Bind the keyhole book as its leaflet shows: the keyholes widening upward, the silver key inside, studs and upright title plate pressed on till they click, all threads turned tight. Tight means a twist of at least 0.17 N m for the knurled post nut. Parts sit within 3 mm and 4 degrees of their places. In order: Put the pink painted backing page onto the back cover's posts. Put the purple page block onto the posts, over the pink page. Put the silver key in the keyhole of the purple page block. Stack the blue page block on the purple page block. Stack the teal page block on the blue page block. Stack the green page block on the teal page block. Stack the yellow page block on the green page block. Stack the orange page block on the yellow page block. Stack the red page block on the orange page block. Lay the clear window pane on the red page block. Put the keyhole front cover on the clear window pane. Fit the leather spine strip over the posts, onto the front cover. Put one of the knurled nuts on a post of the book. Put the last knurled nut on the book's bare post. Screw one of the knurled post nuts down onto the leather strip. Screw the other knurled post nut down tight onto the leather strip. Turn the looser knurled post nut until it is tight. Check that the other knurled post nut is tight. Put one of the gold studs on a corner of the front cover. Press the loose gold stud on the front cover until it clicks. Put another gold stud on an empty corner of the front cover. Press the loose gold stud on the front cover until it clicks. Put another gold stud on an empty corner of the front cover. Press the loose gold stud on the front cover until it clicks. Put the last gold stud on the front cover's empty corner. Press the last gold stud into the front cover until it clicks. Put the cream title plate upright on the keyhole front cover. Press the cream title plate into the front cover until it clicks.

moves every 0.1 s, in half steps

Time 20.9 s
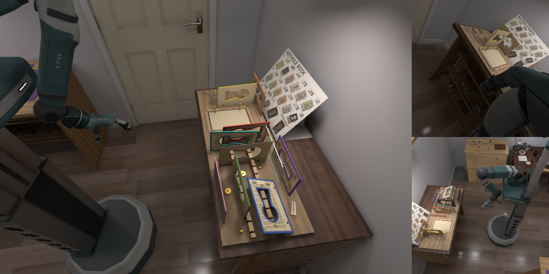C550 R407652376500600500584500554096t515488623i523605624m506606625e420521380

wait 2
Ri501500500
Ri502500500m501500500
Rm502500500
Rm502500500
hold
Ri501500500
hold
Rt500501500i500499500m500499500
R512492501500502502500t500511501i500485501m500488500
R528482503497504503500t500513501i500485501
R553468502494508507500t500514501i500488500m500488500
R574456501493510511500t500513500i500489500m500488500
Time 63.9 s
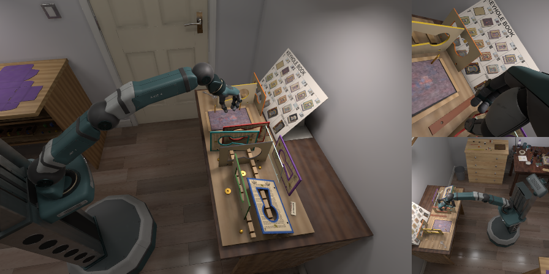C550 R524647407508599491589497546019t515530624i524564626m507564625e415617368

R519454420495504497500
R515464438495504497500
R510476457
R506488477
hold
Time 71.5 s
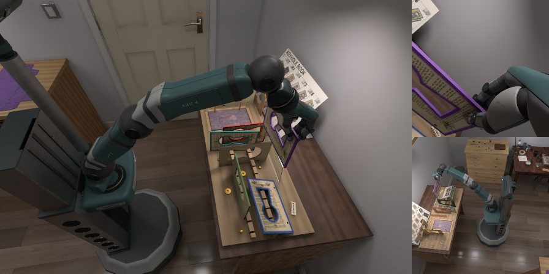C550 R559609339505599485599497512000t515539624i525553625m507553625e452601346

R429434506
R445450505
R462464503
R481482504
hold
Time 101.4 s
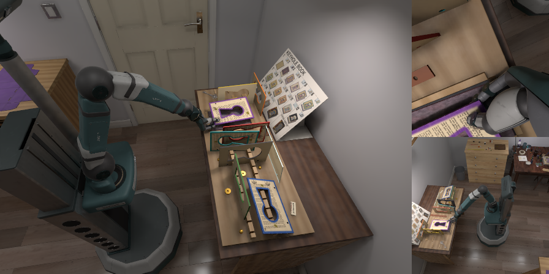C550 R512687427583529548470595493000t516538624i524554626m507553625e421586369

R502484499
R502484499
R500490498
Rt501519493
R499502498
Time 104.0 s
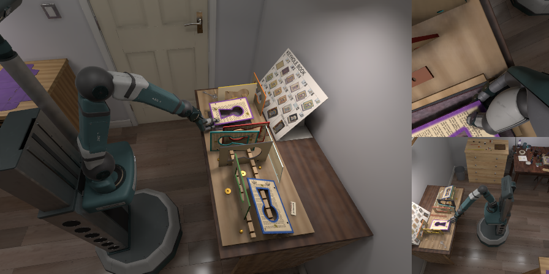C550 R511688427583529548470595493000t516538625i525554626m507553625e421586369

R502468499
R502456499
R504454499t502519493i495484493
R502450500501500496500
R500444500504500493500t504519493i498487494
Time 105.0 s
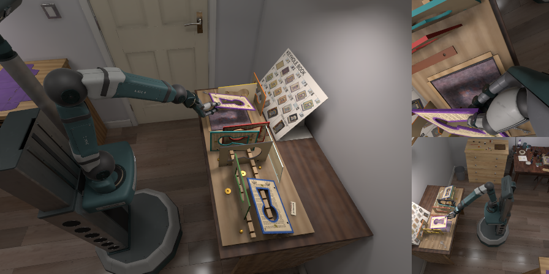C550 R512659426585516550482598501000t514537625i523550624m507553625e407581358

R500490500503500497500
hold
hold
R500498500505504503500t505521492
R500494502511510507500
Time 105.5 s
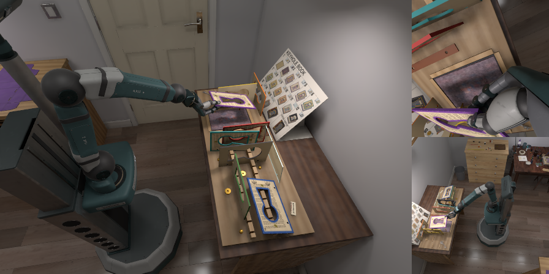C550 R512658426586514549482598503000t514537625i523550624m507553625e406581358

R500492502516518510500
R500490500520522513500
R500490502522524513500
R501488502523524514500
R501488502523526516500
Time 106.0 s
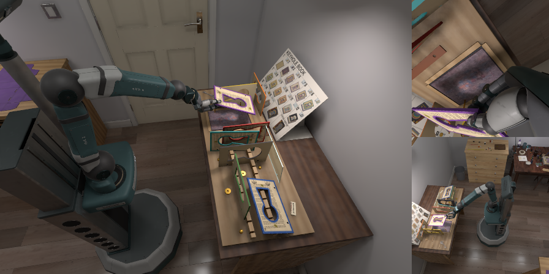C550 R512656426592517534474593525000t514537625i523550624m507553625e406581358

R500488502523526516500t506522492
R501488502523526514500
R501488502523526514500
R501490502523526516500
R501488502523524516500
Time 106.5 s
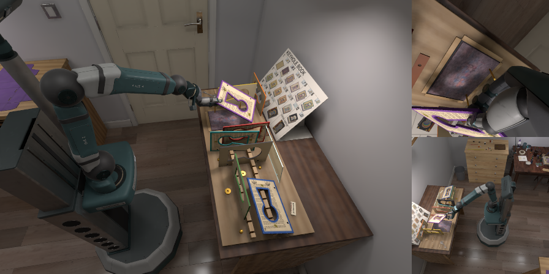C550 R513653426595526515470581551000t514537625i523550624m507553625e406581358

R501486502523524514500
R502488500523526516500
R502488500523526516500
R504488501523526516500
R502488500522524513500t506522491i497491496
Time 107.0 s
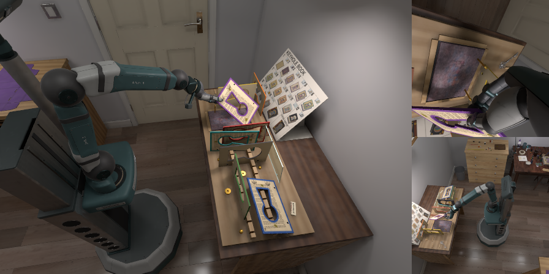C550 R513650425592538499474564573000t514537625i523550624m507553625e406581358

R504488501522524513500
R504488501523526516500
R504488501523526516500
R504488501523526514500
R504488499523526514500i499491496
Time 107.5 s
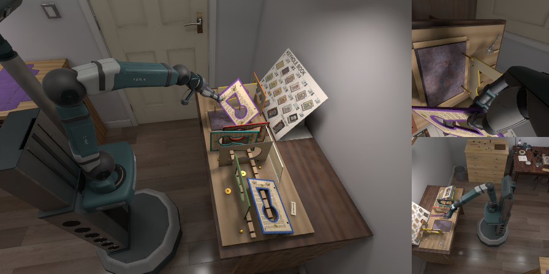C550 R514648425584552487487544589000t514537625i522551625m507553625e407581358

R504486499522526513500
R502486499521526515500
R504488499522526513500
R504488499523526514500
R505488497523526514500
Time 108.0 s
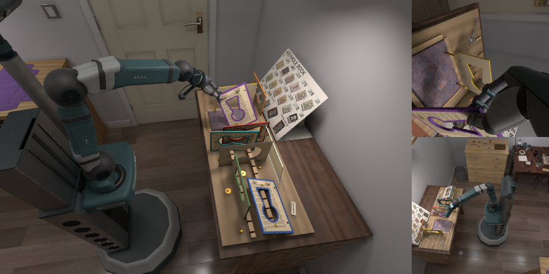C550 R514645425572567480505524597000t515537625i523551625m507553625e407581359

R505486497522526513500
R505488497522526513500
R504488499523526514500
R505488497523526514500
R505488497522526513500
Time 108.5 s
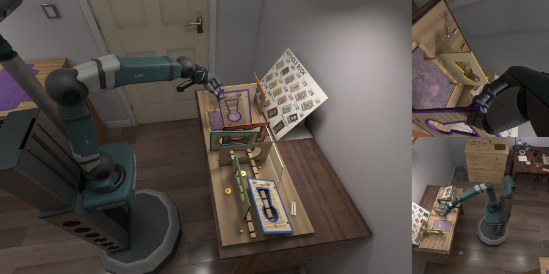C550 R515642425557580479527506596000t515538625i523551625m507553625e408582359

R505488495522526513500
R505488497522526511500
R503494497513516507500
R502498499
R502500500500500500500
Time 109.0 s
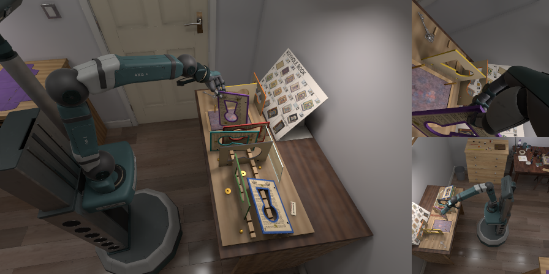C550 R515641424546587482543496590000t515538625i524551625m507553625e408582359

R500500500
R500498498502502500500
R501494496509512504500
R503492497518520510500
R505490497522526513500
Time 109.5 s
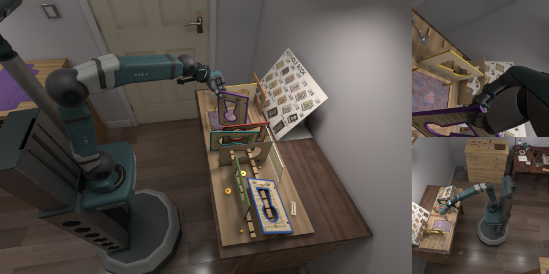C550 R515640424541590485550492586000t515538625i524551625m507553625e408582359

R505488495523528514500
R505488495524528512500
R505488495522526511500t506522491m498491496
R505490495522526511500
R503490495523526514500
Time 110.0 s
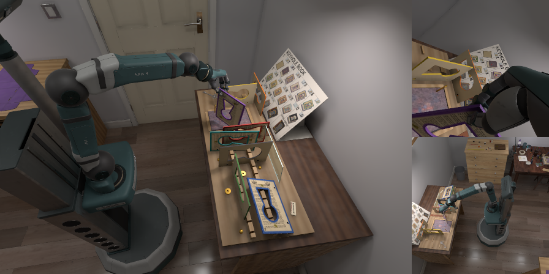C550 R516637424527596497571482568000t516538625i524552625m506553625e408582358

R504490493523526514500
R504490493524526512500
R506490493524526512500
R504488493524526512500
R503490495524526512500
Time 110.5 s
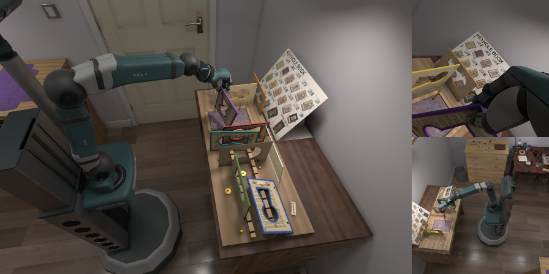C550 R516635423516598513587480544000t516538625i524552625m506553625e408581357

R503490495524526512500
R503492495524526512500
R504492493524526512500t504522491m500493496
R504492493524526512500
R503490495524526512500
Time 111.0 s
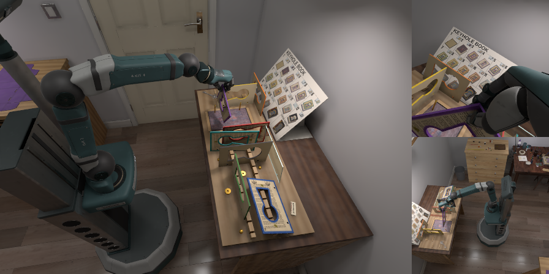C550 R517633422511594531597483517000t516538625i524552625m507553625e407581356

R501490494524526512500
R501492494524526512500
R501492494524526512500
R501492494524526512500
R501492494526526512500
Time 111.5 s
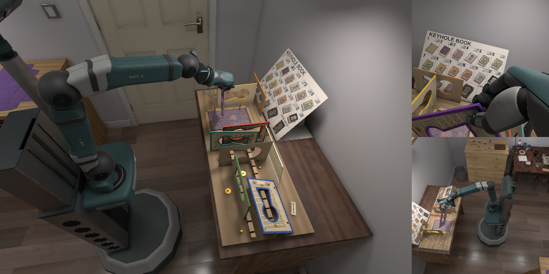C550 R517630422510586550599494491000t516538625i524552625m507553625e405581355

R501492494526526510500
R501492494524524510500
R501492494524524512500
R501492494526526512500
R501492494526526512500t503522491i497490496
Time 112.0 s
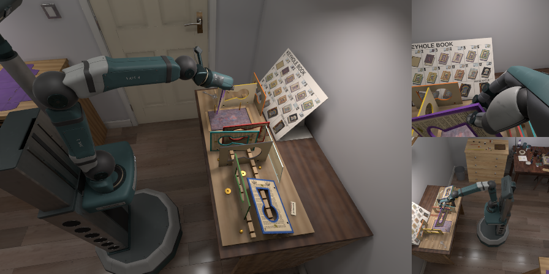C550 R518628421515573566594510468000t516538625i524552625m507553625e403581354

R499492496526524512500
R499494496526524512500
R501494496526524510500
R501492496524522510500
R500494498519516509500
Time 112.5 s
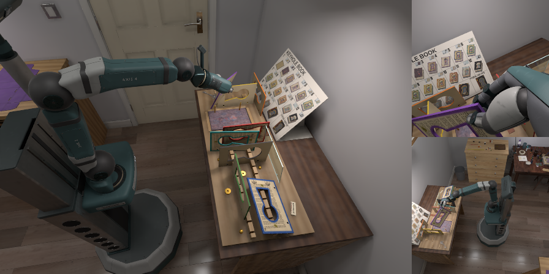C550 R518625421524558578584529453000t516538624i523553626m507553625e401580353

R499496498513512507500
hold
R500498500502502500500
hold
hold
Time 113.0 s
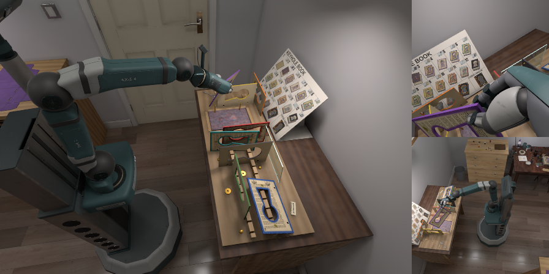C550 R518624421526554580580534451000t516538624i523553626m507553625e401580353

B499500500
B492500500
B478500500
B462500501
B450500501
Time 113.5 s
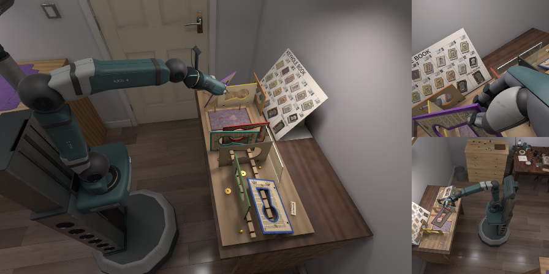C550 R510625419526555580580534451000t516538624i523553626m507553625e393580351

Rt502522491m499494497 B444500501
B445500501
B450500501
B460500501
B475500501
